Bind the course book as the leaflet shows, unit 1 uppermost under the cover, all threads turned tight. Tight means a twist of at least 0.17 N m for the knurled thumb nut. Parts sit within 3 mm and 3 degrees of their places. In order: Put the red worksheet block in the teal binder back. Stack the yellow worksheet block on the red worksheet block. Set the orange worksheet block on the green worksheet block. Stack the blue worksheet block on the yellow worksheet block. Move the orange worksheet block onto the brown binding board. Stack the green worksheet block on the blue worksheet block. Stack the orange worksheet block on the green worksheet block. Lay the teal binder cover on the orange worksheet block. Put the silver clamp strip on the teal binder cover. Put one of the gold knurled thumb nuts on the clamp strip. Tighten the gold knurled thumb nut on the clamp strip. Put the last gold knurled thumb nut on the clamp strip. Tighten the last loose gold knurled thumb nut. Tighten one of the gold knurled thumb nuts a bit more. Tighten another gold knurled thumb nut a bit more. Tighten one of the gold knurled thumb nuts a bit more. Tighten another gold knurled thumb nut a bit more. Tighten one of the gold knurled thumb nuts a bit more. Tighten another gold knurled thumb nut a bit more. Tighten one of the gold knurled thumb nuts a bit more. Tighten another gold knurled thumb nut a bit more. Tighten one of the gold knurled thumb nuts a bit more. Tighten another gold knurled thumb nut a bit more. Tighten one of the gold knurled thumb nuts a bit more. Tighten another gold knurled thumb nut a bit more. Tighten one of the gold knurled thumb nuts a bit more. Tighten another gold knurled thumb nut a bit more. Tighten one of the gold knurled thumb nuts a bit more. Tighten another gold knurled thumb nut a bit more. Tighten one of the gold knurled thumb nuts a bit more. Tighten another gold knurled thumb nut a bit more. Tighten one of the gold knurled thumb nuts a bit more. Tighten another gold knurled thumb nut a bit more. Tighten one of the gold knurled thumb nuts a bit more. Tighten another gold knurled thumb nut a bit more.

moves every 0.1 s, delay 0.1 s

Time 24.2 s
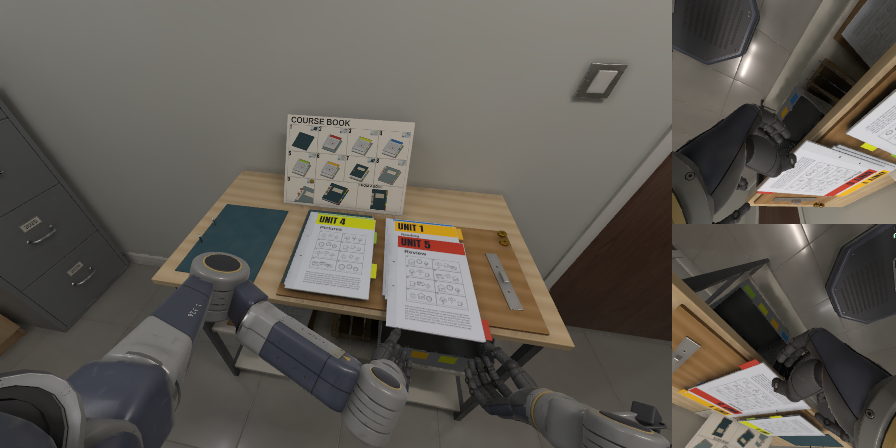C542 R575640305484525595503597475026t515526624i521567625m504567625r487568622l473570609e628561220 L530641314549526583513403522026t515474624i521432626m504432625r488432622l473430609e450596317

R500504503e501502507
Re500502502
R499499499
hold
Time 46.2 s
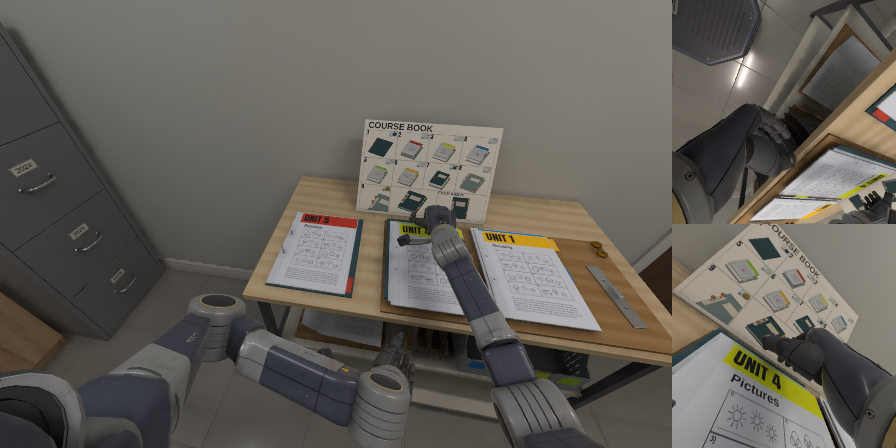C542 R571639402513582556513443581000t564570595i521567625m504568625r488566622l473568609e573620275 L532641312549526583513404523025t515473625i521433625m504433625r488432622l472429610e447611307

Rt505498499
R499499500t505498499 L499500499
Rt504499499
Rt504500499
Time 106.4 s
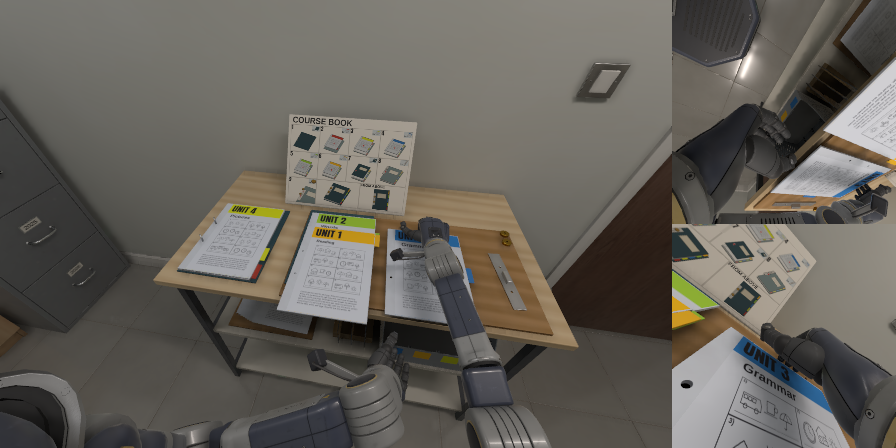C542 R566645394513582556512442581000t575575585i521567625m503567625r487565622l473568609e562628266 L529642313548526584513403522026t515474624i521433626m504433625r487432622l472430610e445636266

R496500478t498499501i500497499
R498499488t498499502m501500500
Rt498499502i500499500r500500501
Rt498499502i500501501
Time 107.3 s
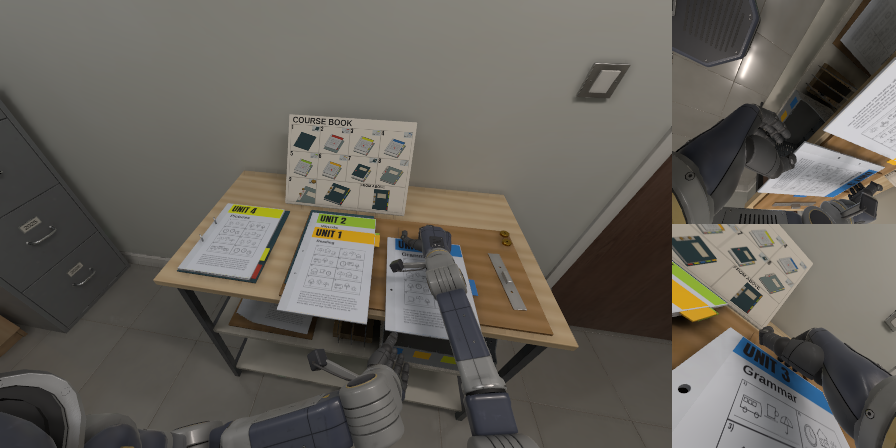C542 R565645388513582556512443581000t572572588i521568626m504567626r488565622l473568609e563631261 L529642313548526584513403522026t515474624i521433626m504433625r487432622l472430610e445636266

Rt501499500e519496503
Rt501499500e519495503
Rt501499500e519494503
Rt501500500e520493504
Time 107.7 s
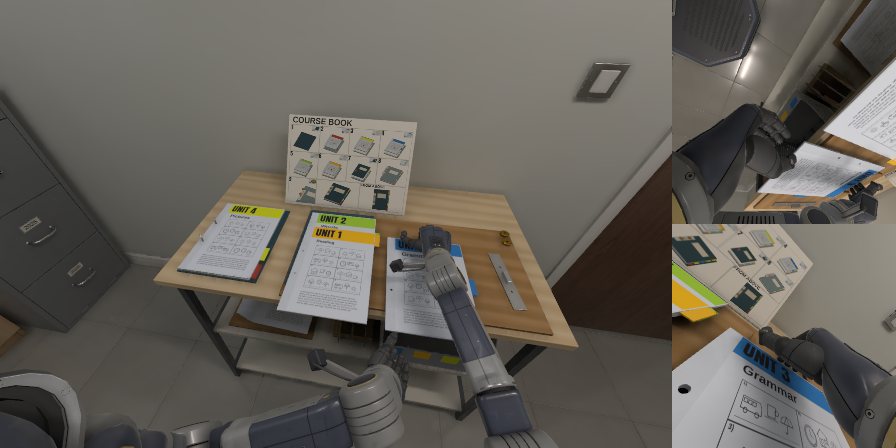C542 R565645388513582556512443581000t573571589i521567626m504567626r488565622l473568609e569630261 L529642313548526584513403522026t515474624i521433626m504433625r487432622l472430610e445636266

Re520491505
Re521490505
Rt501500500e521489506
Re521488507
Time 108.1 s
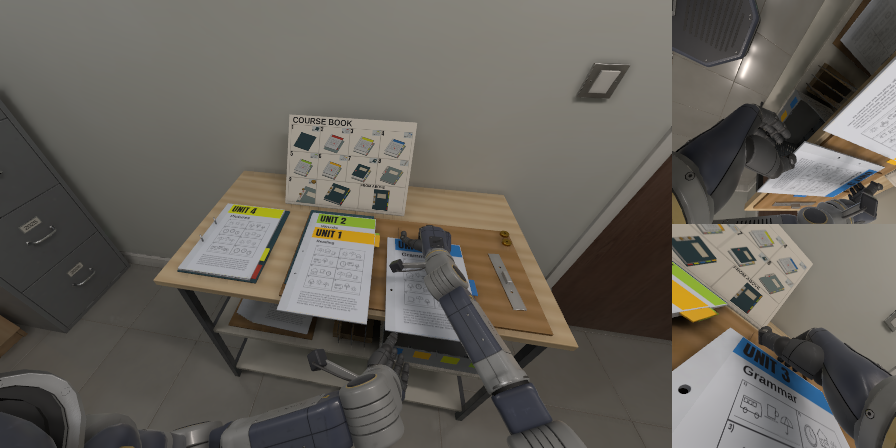C542 R565645388513582556512443581000t574571589i521567626m504567626r488565622l473568609e580625263 L529642313548526584513403522026t515474624i521433626m504433625r487432622l472430610e445636266

Re521486508
Re521484509
Re520482510
Re519480511
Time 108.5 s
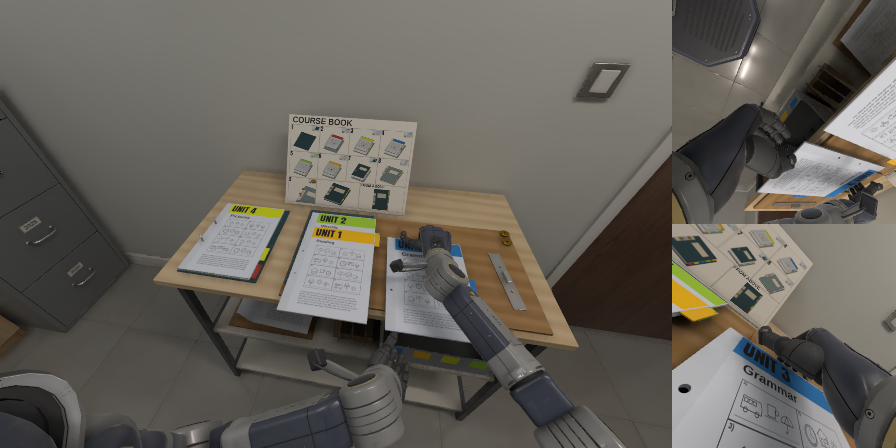C542 R565645388513582556512442581000t575571589i521567626m504567626r488565622l473568609e589618266 L529642313548526584513403522026t515474624i521433626m504433625r487432622l472430610e445636266

Re517480511
hold
hold
hold
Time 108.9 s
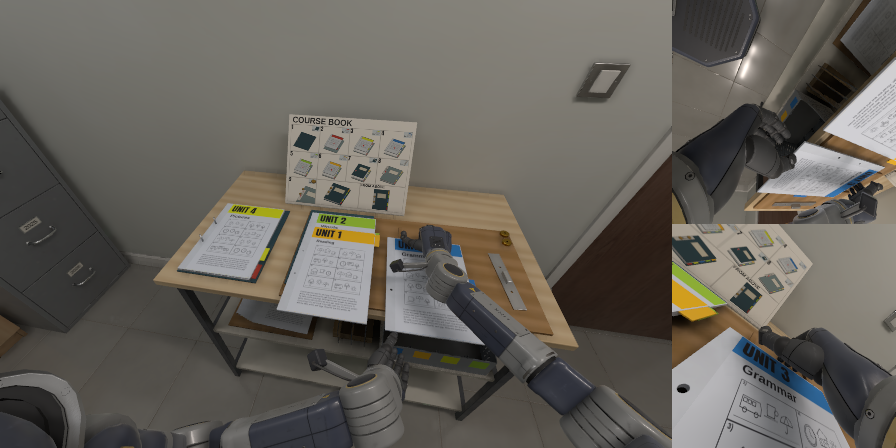C542 R565645388513582556512442581000t575571589i521567626m504567626r488565622l473568609e593613269 L529642313548526584513403522026t515474624i521433626m504433625r487432622l472430610e445636266

Re496504499
Re488512495
Re483517492
Re481517492
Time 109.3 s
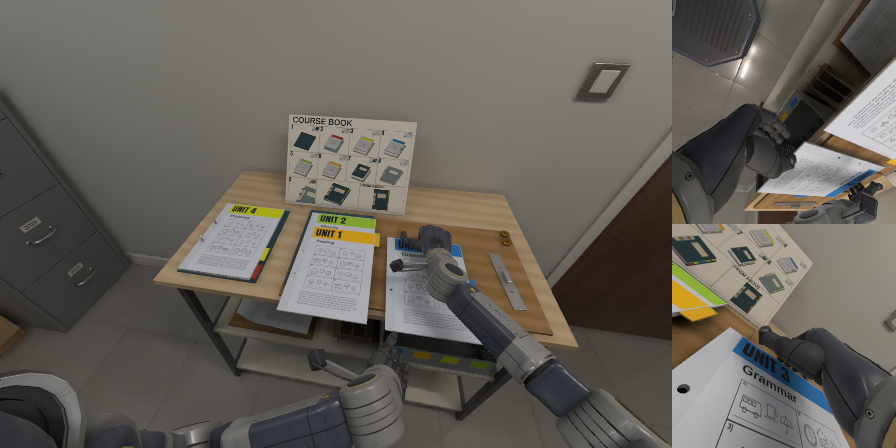C542 R565645388512582556512443581000t575571589i521567626m504567626r488565622l473568609e589618267 L529642313548526584513403522026t515474624i521433626m504433625r487432622l472430610e445636266

Re480516493
Re480515494
Re480513495
Re480511496
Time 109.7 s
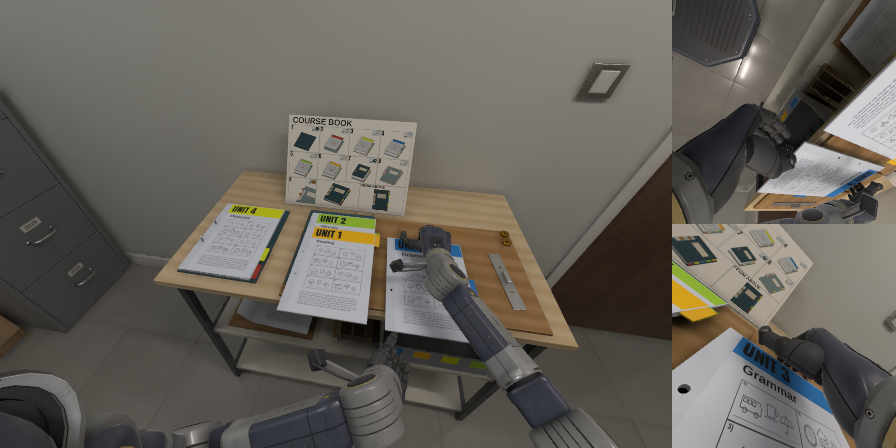C542 R565645388513582556512443581000t575571589i521567626m504567626r488565622l473568609e581624264 L529642313548526584513403522026t515474624i521433626m504433625r487432622l472430610e445636266

Re480510496
Re480509497
Rt500498502r499503500l501503500e481507498
R500495499500499499500t493480517i500495498m500498499l499501500
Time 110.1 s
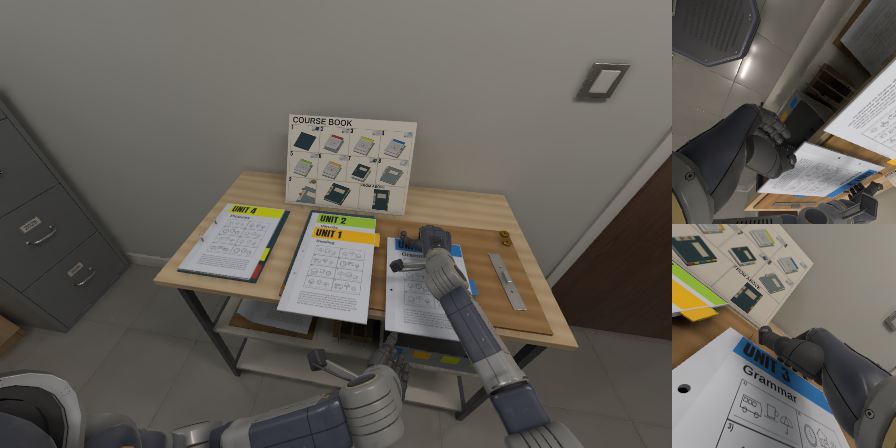C542 R565645388513582556512443581000t575571589i521567626m504567626r488565622l473568609e574628262 L529642313548526584513403523026t515474624i521433626m504433625r487432622l472430610e445636266

R500488498500498497500t475466529i499489496m500494497e499500501
R499478492499494490500t442444531i500501500m500501500l499501500
R496470482498487482500t448459519 L500499498
R496469474497482475500t465472506 L500499498
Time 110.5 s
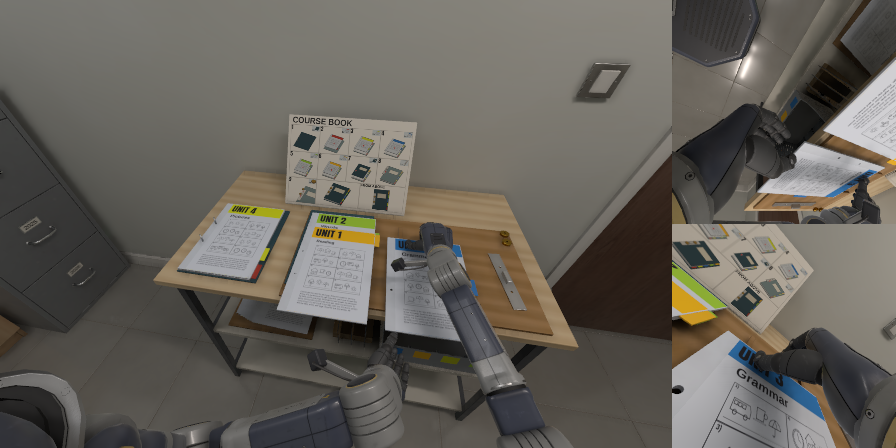C542 R564638386517581556500443582020t537529623i521563624m504565624r487568622l472570609e576628260 L529642313548526584513403523026t515474624i521433626m504433625r487432622l472430610e445636266

R495472470497480472500t488488499l501499500
R495475468497479471500t497496499i500501500
R495479466497478470500t499505499e536487487 L500500499
R496483464496478470500t500514500
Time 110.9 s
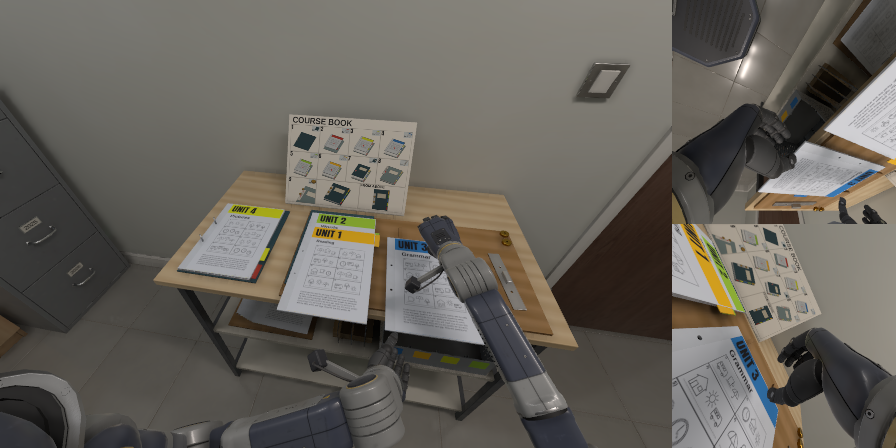C542 R563627375531574560459454579042t515510625i521567625m504567625r487568622l472570609e584627255 L529642313548526584513403522026t515474624i521433626m504433625r487432622l472430610e445636266

R498488464496478470500t500515500
R499491464496478470500t501515498i500493498m500496499
R500493463497478470500t500503500i500501500m499500500
R501496463498478470500t500507499i500497500m500498500
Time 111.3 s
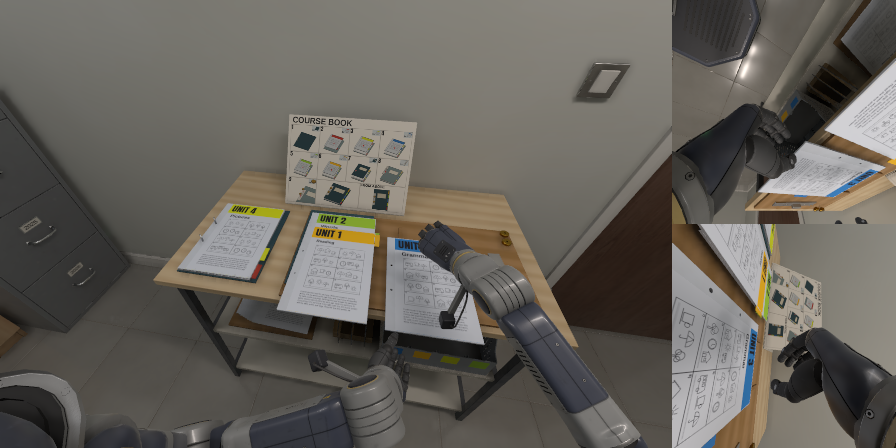C542 R562620358541558570418490557022t515527624i521564624m504566625r487568622l473570609e604616247 L529642313548526584513403522026t515474624i521433626m504433625r487432622l472430610e445636266

R502498463498478470500t500499501i500504501m500502500 L500499498500499500500
R502500463498478471500e537456482
R503503463499478471500
R505507463499478471500 L499500499
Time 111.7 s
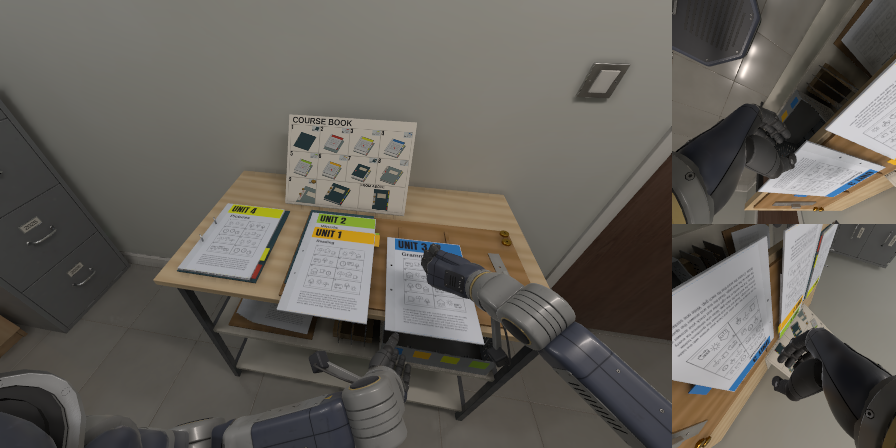C542 R563619343538541583408530527025t515527624i521567625m504567625r487568622l473570609e619599238 L529642312547526584513403523026t515474624i521433626m504433625r487432622l472430610e445636267

R506509463499477471500
R508511463499477471500
R509513463499477471500
R510515463500478471500 L499500499
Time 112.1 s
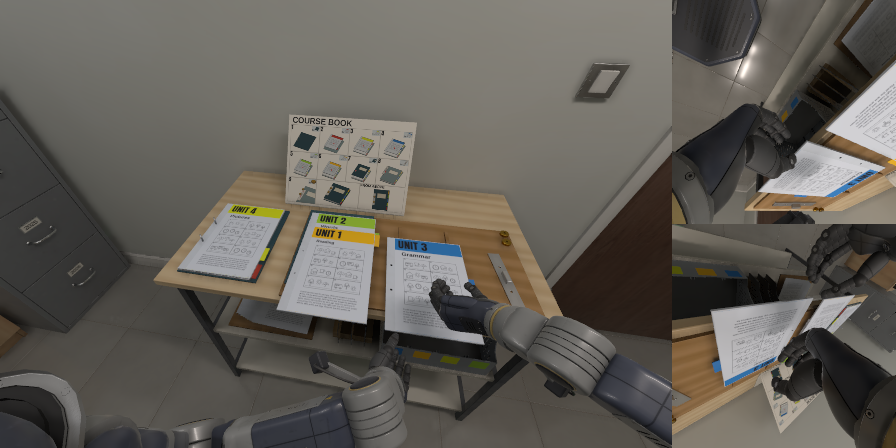C542 R565622330524529593423563501025t515527624i521568625m504567625r487568622l473570609e626583231 L529642312547526584513403523026t515474624i521433626m504433625r487432622l472430610e445636267

R510518464500478471500
R511520464500477471500
R513522465500477471500 L500499499
R514525469500479473500
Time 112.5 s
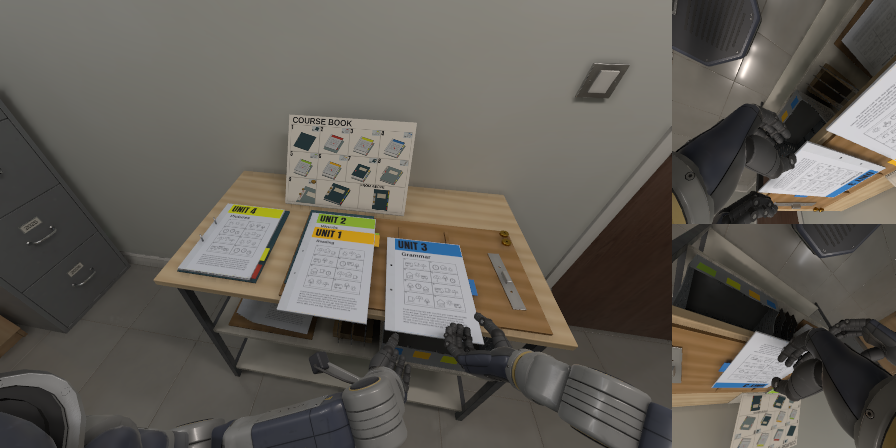C542 R570631312499522597467592479025t515527624i521568625m504567625r487568622l473570609e628563221 L529642312547526584513403523026t515474624i521433626m504433625r487432622l472430610e445636267

R513526474499481475500
R510522485499486482500 L499500499
R505515499500493491500
R502508504500498496500 L499500499
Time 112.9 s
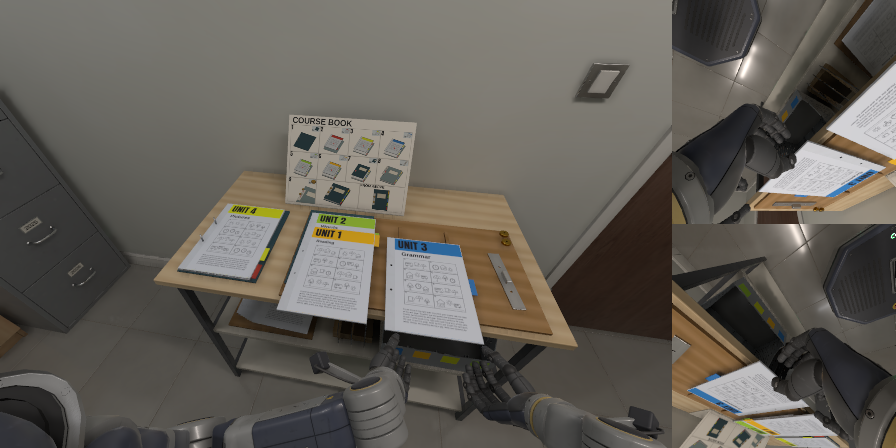C542 R574640303483525595501597475025t515527624i521568625m504567625r487568622l473570609e628561219 L530642312547526584513403523026t515474624i521433626m504433625r487432622l472430610e445636268

hold
hold
hold
hold
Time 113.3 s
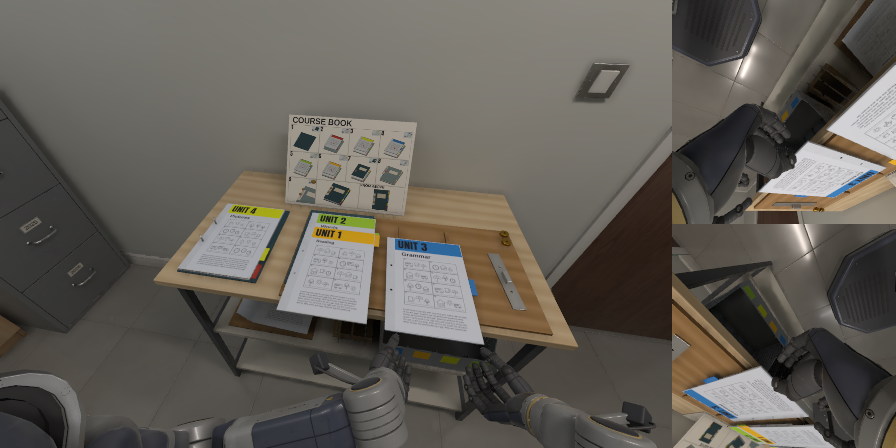C542 R575642304482526595505597475025t515527624i521568625m504567625r487568622l473570609e628563221 L530642312547526584513403523026t515474624i521433626m504433625r487432622l472430610e445636267

R499500500
R498500501
hold
hold
R499499499
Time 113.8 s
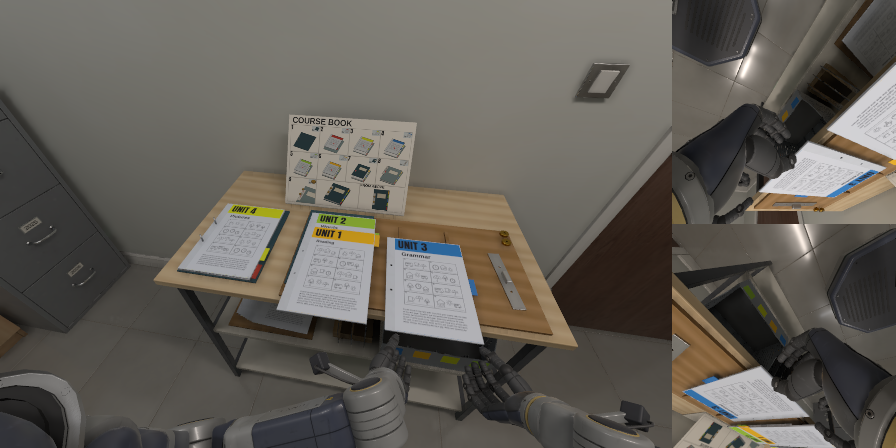C542 R574642305482526595505597475025t515527624i521568625m504567625r487568622l473570609e628563221 L530642312547526584513403523026t515474624i521433626m504433625r487432622l472430610e445636267

L500499499e499498508
Le496494522
Le494490532
Le495487536
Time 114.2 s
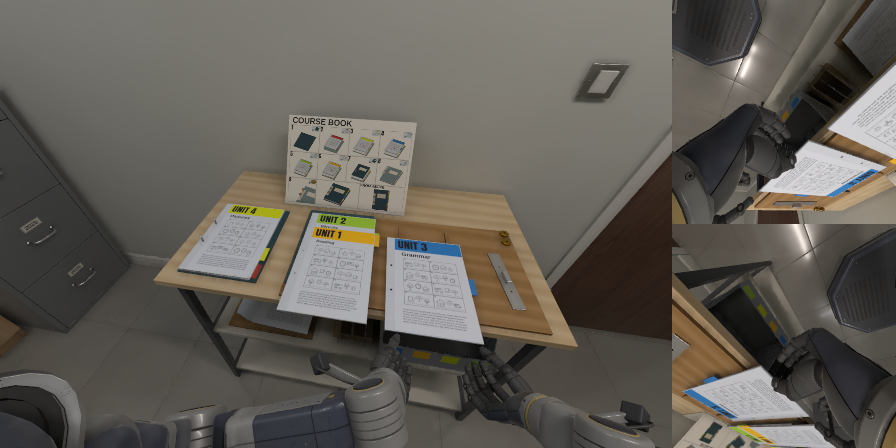C542 R574642305482526595505597475025t515527624i521568625m504567625r487568622l473570609e628563221 L530642312547526584513403522026t515474624i521433626m504433625r487432622l472430610e445635272

Le496484536
Le498481536
Le499479536
Le501478534
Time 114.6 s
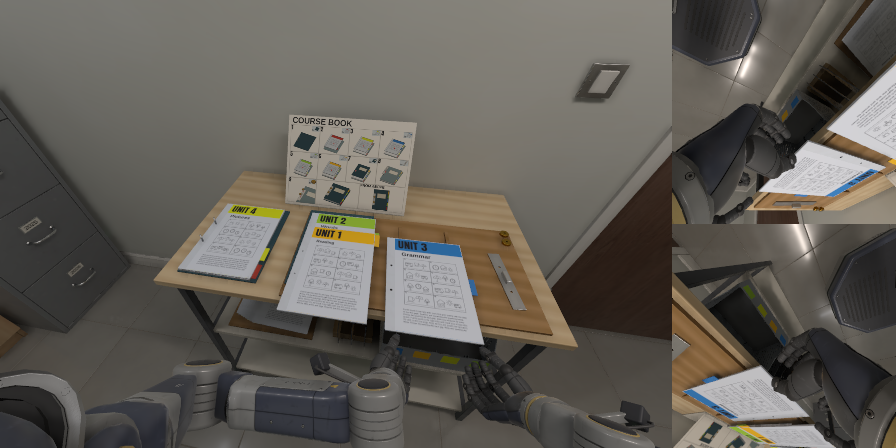C542 R574642305482526595505597475025t515527624i521568625m504567625r487568622l473570609e628563221 L530642312547526584513403522026t515474624i521433626m504433625r487432622l472430610e443628287

Le502479529
hold
L499500499
hold
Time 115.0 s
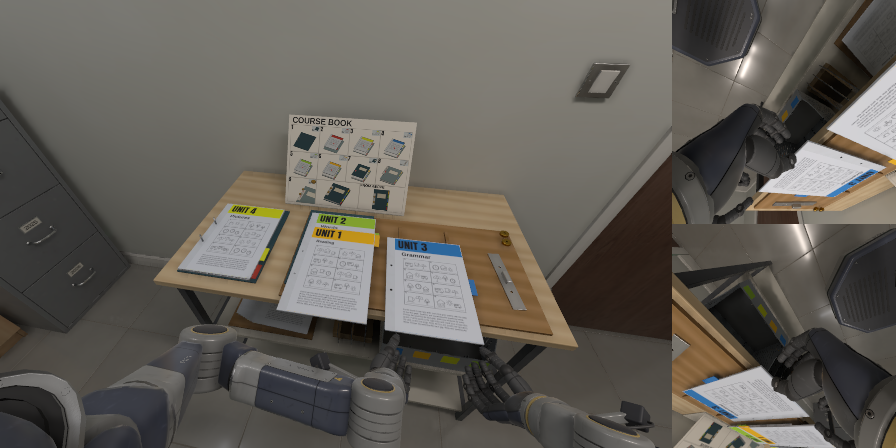C542 R574642305482526595505597475025t515527624i521568625m504567625r487568622l473570609e628563221 L530643312547526584513403523026t515474624i521433626m504433625r487432622l472430610e444620298

hold
R495500508 L506499506
R490500517e503507524 L513499514
R491500522e501506530 L514500519
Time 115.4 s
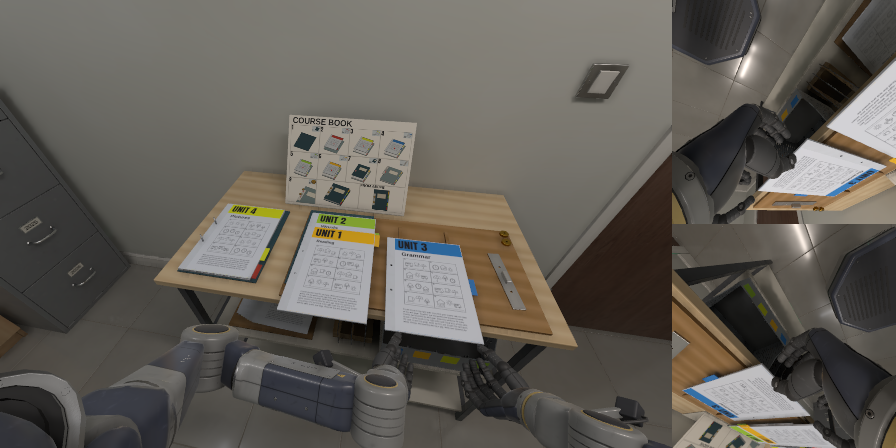C541 R573642307482526595505597475025t515527624i521568625m504567625r487568622l473570609e628564223 L532642314547526584513403523026t515474624i521433626m504433625r487432622l472430610e445620299

R493499524e500503529 L511500521500500499500
R497499523500500500500e500499524 L507499520
R500498519 L503498519
R501495513 L501495514
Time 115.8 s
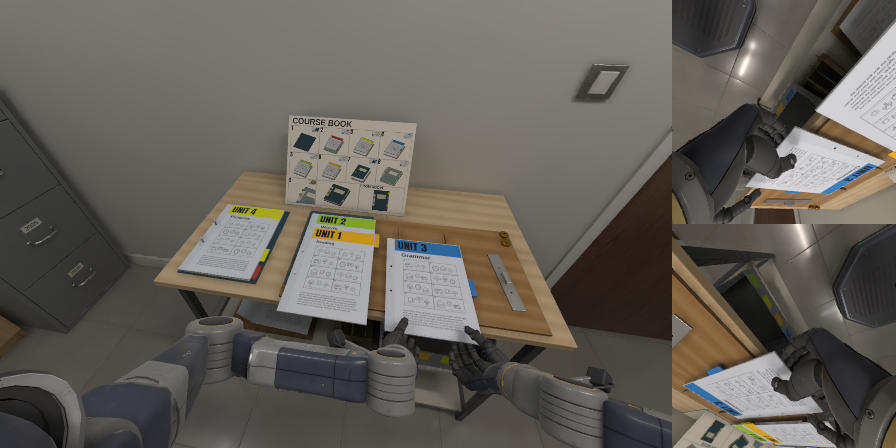C542 R571643317482526595505597474025t515527624i521568625m504567625r487568622l473570609e628566235 L536643323547526584512403523026t515474624i521433626m504433625r487432622l472430610e447618301

R500493507 L500493507
R500492503 L500492502
R500492500 L499492500
R499495499 L499495499
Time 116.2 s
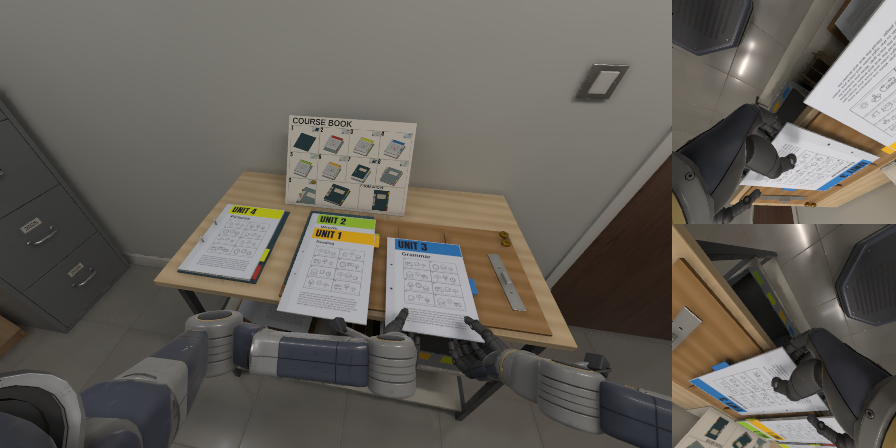C542 R572640320482526595505597474026t515527624i521568625m504568625r487568622l473570609e628561239 L537640326547526584512403523026t515474624i521433626m504433625r487432622l472430610e448616303

hold
hold
Lt500493501r500491500l501491500
Lt502480497r500490500l501490500
Lt505468487i499500499
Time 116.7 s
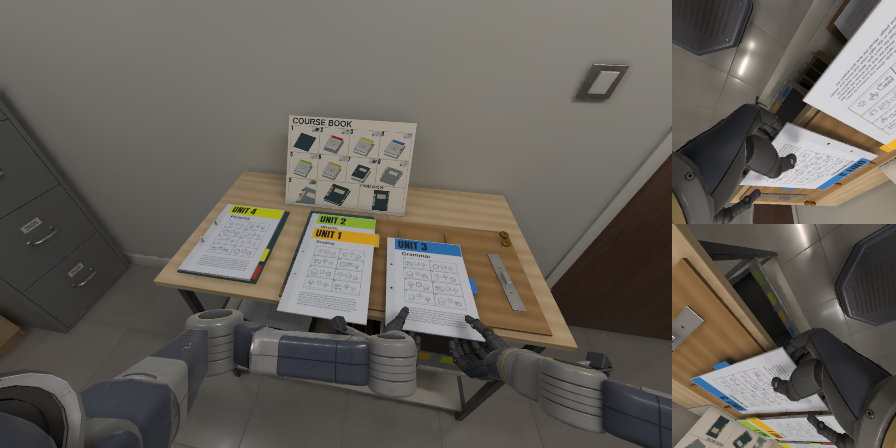C542 R572640320482526595505597474026t515527624i521568625m504568625r487568622l473570609e628561239 L537640326547526584512403523025t515473624i521433626m504433625r487430622l472428610e448616303

Lt506467483i499501499m499500500
Lt507470479
Lt506475475m499502500
Lt506477474i501507499m500505499
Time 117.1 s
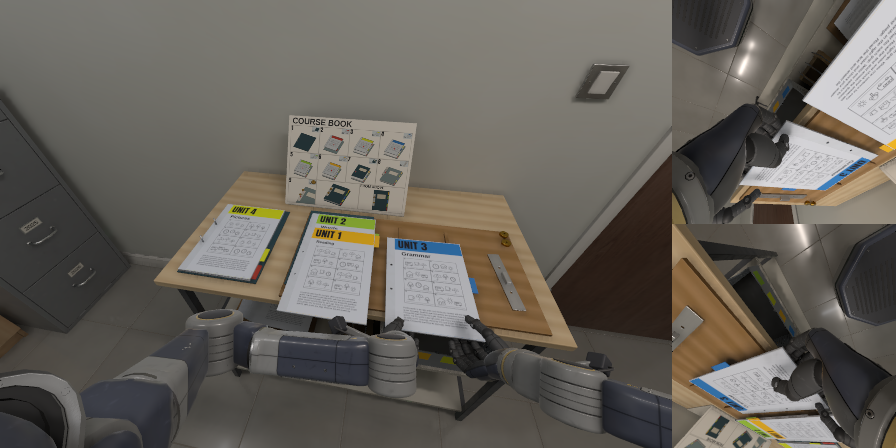C542 R572640320482526595505597474026t515527624i521568625m504568625r487569622l473570609e628561239 L537640326547526584512403523000t521438611i520428626m503428626r487422622l473420610e448616303

Lt505479472i501512498m501512497
Lt504481473i501514498m502514496
Lt503482476
Lt502483478
